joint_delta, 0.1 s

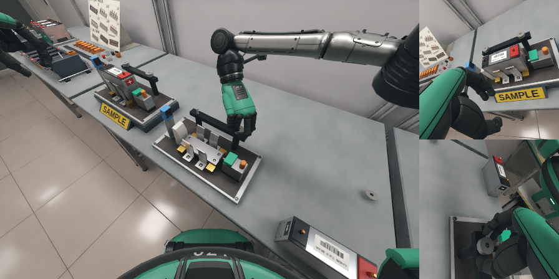R joints 108 21 -105 81 126 -111 -142, 424 -88 119, -4 2 -100, -92 -38 3, 36, tips 15 22 124, 24 73 126, 6 72 125, -10 40 66, -21 39 59. L joints 74 82 -37 97 88 -83 3, 494 437 274, 0 0 -100, -98 17 1, 36, tips 15 -21 124, 24 -72 125, 7 -72 126, -10 -40 66, -22 -39 59. Torso joints 241. Base. Head 0 45. Camera 136 0 435, 61 0 -79, 0 -100 0

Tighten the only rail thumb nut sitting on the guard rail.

R500500500500500500500492t500504500i499493499m500495500r500500500l499500500 L500500500500500500500501t500500500i500500500m500499500r500500500l501500499 B500500500
